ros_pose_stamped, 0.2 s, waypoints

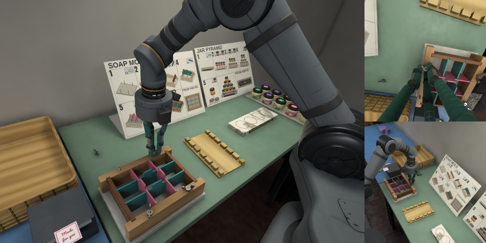R 532 -69 87, 0 -1 -100, -72 -70 1, 15. Base. Camera 163 255 539, 52 -64 -57, -74 -67 8
pose: {position: {x: 0.5323, y: -0.0692, z: 0.0871}, orientation: {x: 0.921, y: -0.390, z: 0.001, w: 0.003}}
gripper: {position: 0.0153}
base: {forward: 0.0000, left: 0.0000, turn_left: 0.000}

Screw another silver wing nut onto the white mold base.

pose: {position: {x: 0.5323, y: -0.0701, z: 0.0852}, orientation: {x: 0.807, y: -0.590, z: 0.000, w: -0.001}}
gripper: {position: 0.0000}
